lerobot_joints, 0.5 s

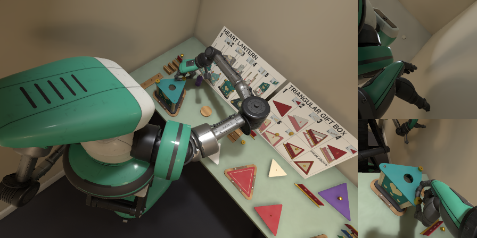R joints 109 55 -109 94 132 -65 -74, 482 -175 131, 0 1 -100, -15 99 1, 4, tips 11 33 107, 25 61 108, 7 44 71, -10 40 65, -21 40 58. L joints -54 14 1 133 20 87 -73, 223 304 240, 53 65 54, 3 62 -78, 96, tips 15 12 123, 21 -106 124, 4 -106 125, -13 -107 122, -28 -104 102. Torso joints 237. Base. Camera -99 -195 945, 40 0 -92, 22 -97 10
{"right_j1.pos": 108.7, "right_j2.pos": 55.4, "right_j3.pos": -109.2, "right_j4.pos": 93.6, "right_j5.pos": 132.0, "right_j6.pos": -64.9, "right_j7.pos": -73.9, "right_grip.pos": 5, "right_thumb_x.pos": 10.6, "right_thumb_y.pos": 33.3, "right_thumb_z.pos": 107.1, "right_index_x.pos": 24.6, "right_index_y.pos": 61.0, "right_index_z.pos": 108.4, "right_middle_x.pos": 6.7, "right_middle_y.pos": 44.4, "right_middle_z.pos": 70.8, "right_ring_x.pos": -9.5, "right_ring_y.pos": 40.5, "right_ring_z.pos": 64.6, "right_little_x.pos": -21.4, "right_little_y.pos": 39.9, "right_little_z.pos": 58.0, "left_j1.pos": -54.1, "left_j2.pos": 13.8, "left_j3.pos": 1.3, "left_j4.pos": 132.9, "left_j5.pos": 20.1, "left_j6.pos": 86.6, "left_j7.pos": -73.2, "left_grip.pos": 100, "left_thumb_x.pos": 15.1, "left_thumb_y.pos": 12.0, "left_thumb_z.pos": 123.1, "left_index_x.pos": 21.1, "left_index_y.pos": -105.7, "left_index_z.pos": 124.2, "left_middle_x.pos": 4.0, "left_middle_y.pos": -106.3, "left_middle_z.pos": 125.3, "left_ring_x.pos": -12.5, "left_ring_y.pos": -106.9, "left_ring_z.pos": 121.6, "left_little_x.pos": -28.1, "left_little_y.pos": -104.4, "left_little_z.pos": 102.2, "t1.pos": 236.8, "forward.pos": 0.0, "left.pos": 0.0, "turn_left.pos": 0.0}

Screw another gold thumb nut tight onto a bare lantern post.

{"right_j1.pos": 108.8, "right_j2.pos": 55.4, "right_j3.pos": -109.3, "right_j4.pos": 93.7, "right_j5.pos": 131.9, "right_j6.pos": -64.8, "right_j7.pos": -73.8, "right_grip.pos": 5, "right_thumb_x.pos": 19.4, "right_thumb_y.pos": 29.7, "right_thumb_z.pos": 106.4, "right_index_x.pos": 17.5, "right_index_y.pos": 62.9, "right_index_z.pos": 107.8, "right_middle_x.pos": 6.7, "right_middle_y.pos": 44.4, "right_middle_z.pos": 70.4, "right_ring_x.pos": -9.6, "right_ring_y.pos": 40.5, "right_ring_z.pos": 64.7, "right_little_x.pos": -21.3, "right_little_y.pos": 39.9, "right_little_z.pos": 58.1, "left_j1.pos": -54.1, "left_j2.pos": 13.8, "left_j3.pos": 1.3, "left_j4.pos": 132.9, "left_j5.pos": 20.1, "left_j6.pos": 86.6, "left_j7.pos": -73.2, "left_grip.pos": 100, "left_thumb_x.pos": 15.1, "left_thumb_y.pos": 12.0, "left_thumb_z.pos": 123.1, "left_index_x.pos": 21.1, "left_index_y.pos": -105.7, "left_index_z.pos": 124.2, "left_middle_x.pos": 4.0, "left_middle_y.pos": -106.2, "left_middle_z.pos": 125.3, "left_ring_x.pos": -12.5, "left_ring_y.pos": -106.9, "left_ring_z.pos": 121.5, "left_little_x.pos": -28.1, "left_little_y.pos": -104.4, "left_little_z.pos": 102.2, "t1.pos": 236.8, "forward.pos": 0.3, "left.pos": 0.1, "turn_left.pos": 0.0}
